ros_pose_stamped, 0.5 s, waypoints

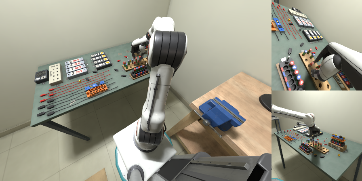R 595 -280 117, 2 2 -100, 89 46 3, 22, tips 21 36 177, 21 97 178, 9 62 99, -14 57 91, -31 57 81. Base. Camera 4 115 589, 50 -32 -80, -54 -84 0
pose: {position: {x: 0.5952, y: -0.2800, z: 0.1173}, orientation: {x: 0.521, y: 0.854, z: 0.014, w: 0.005}}
gripper: {position: 0.0221}
thumb: {thumb_x: 0.0213, thumb_y: 0.0364, thumb_z: 0.1767}
index: {index_x: 0.0214, index_y: 0.0973, index_z: 0.1784}
middle: {middle_x: 0.0092, middle_y: 0.0623, middle_z: 0.0994}
ring: {ring_x: -0.0139, ring_y: 0.0570, ring_z: 0.0907}
little: {little_x: -0.0309, little_y: 0.0565, little_z: 0.0814}
base: {forward: 0.0000, left: 0.0000, turn_left: 0.000}

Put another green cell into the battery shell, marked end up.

pose: {position: {x: 0.6183, y: -0.3058, z: 0.0768}, orientation: {x: 0.522, y: 0.853, z: 0.014, w: 0.010}}
thumb: {thumb_x: 0.0215, thumb_y: 0.0363, thumb_z: 0.1767}
index: {index_x: 0.0212, index_y: 0.0967, index_z: 0.1783}
middle: {middle_x: 0.0092, middle_y: 0.0620, middle_z: 0.1046}
ring: {ring_x: -0.0139, ring_y: 0.0571, ring_z: 0.0932}
little: {little_x: -0.0298, little_y: 0.0562, little_z: 0.0842}
base: {forward: 0.0001, left: 0.0001, turn_left: 0.000}
